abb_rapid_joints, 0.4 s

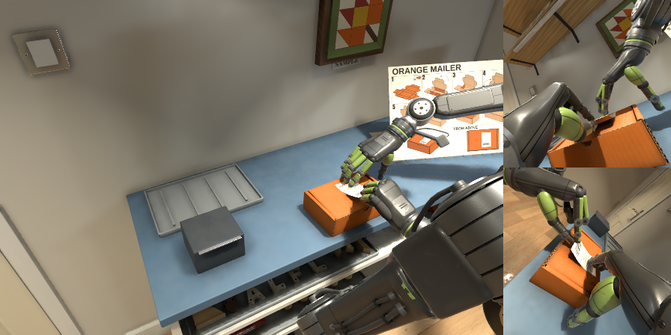R joints 76 41 -98 91 121 -38 -67, 468 -59 60, 9 21 -97, -4 98 21, 96, tips 15 -12 123, 21 106 124, 4 108 125, -13 107 122, -28 104 102. L joints 21 17 -85 110 -74 -93 93, 399 7 89, 87 2 -50, -49 -16 -86, 0, tips 17 -34 124, 18 -44 123, 6 -45 63, -10 -43 56, -22 -42 51. Torso joints 382. Base. Camera -57 514 620, 75 -33 -58, -42 -91 -4
T_ROB_R: MoveAbsJ [75.9,40.8,-97.7,91.4,121.3,-37.6,-66.7], vmax, fine, tool0;
T_ROB_R: g_MoveTo 96.0;
T_ROB_R: Set_thumb [15.0,-12.0,123.0];
T_ROB_R: Set_index [20.9,106.2,124.0];
T_ROB_R: Set_middle [4.0,107.8,125.1];
T_ROB_R: Set_ring [-12.7,106.9,121.8];
T_ROB_R: Set_little [-27.8,104.3,102.2];
T_ROB_L: MoveAbsJ [21.3,17.5,-85.3,109.9,-74.3,-92.6,93.3], vmax, fine, tool0;
T_ROB_L: g_MoveTo 0.0;
T_ROB_L: Set_thumb [16.6,-33.6,124.1];
T_ROB_L: Set_index [17.8,-44.2,123.3];
T_ROB_L: Set_middle [6.5,-44.8,63.0];
T_ROB_L: Set_ring [-10.0,-43.0,56.1];
T_ROB_L: Set_little [-21.7,-41.7,50.9];
Set_torso [382.2];
Set_base [0.0,0.0,0.0];

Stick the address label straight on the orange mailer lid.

T_ROB_R: MoveAbsJ [76.0,40.3,-99.9,92.2,117.2,-34.8,-65.3], vmax, fine, tool0;
T_ROB_R: Set_thumb [15.0,-12.1,123.4];
T_ROB_R: Set_index [21.5,106.2,124.0];
T_ROB_R: Set_middle [3.0,102.1,127.3];
T_ROB_R: Set_ring [-12.7,107.1,122.0];
T_ROB_R: Set_little [-27.8,104.4,102.3];
T_ROB_L: MoveAbsJ [21.3,17.6,-85.2,110.0,-74.2,-92.6,93.3], vmax, fine, tool0;
T_ROB_L: Set_thumb [18.6,-43.3,121.4];
T_ROB_L: Set_index [19.8,-35.4,119.3];
T_ROB_L: Set_middle [6.5,-44.9,63.0];
T_ROB_L: Set_ring [-10.2,-42.4,55.9];
T_ROB_L: Set_little [-21.1,-40.8,51.6];
Set_base [0.1,0.0,0.0];
